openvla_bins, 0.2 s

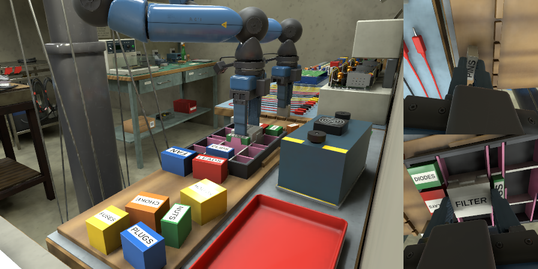R 110 -21 676, 3 94 34, -56 30 -77, 60. L 272 -102 930, 3 94 34, -77 24 -60, 15. Base. Camera 281, -3 -94 -34

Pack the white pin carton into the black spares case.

128 128 128 128 128 128 204 128 128 128 128 128 128 34 128 128 128
